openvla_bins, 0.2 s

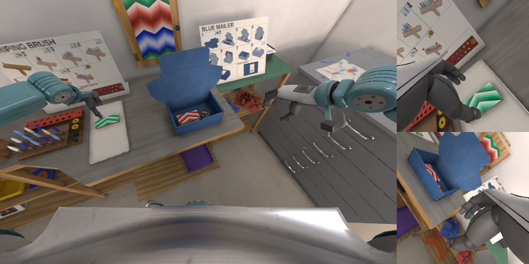R 268 -74 465, 0 38 93, -64 -71 29, 56, tips 15 11 124, 22 82 126, 4 82 125. L -446 -103 595, 1 55 84, 42 76 -50, 68, tips 15 -5 124, 21 -88 126, 4 -89 125. Base. Head 0 57. Camera 540, 0 -54 -84

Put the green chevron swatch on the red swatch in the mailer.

128 128 128 128 128 128 149 128 128 128 128 128 128 128 128 128 122 132 134 128 128 128 181 128 128 128 128 128 128 128 128 128 128 128 128 128 128
